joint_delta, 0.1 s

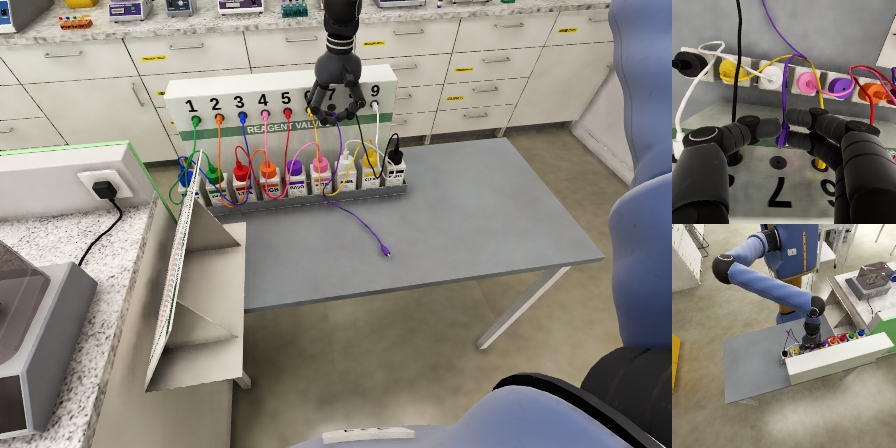R joints 111 33 -115 89 -74 20 56, 861 -210 1030, 0 7 -100, 1 100 7, 3, tips 0 -14 158, 15 10 160, -15 14 160. Torso joints 696. Base. Camera 132 -25 1507, 62 -16 -77, -25 -97 0

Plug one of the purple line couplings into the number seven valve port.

R513491477492514517491497t500515491i500486492m500486493 B500500500
